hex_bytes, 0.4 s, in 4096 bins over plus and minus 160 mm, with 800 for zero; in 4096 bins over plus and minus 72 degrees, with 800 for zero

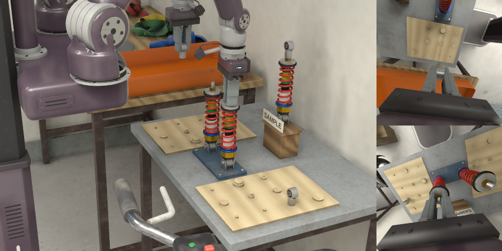R 122 622 1487, 0 100 0, -28 0 96, 16. L -11 563 1760, 0 100 0, -92 0 -40, 18. Base. Camera 840, 1 43 90, 100 -1 0

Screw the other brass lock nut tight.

8048068037FE807D68FF5800800800800800800FF0800800800
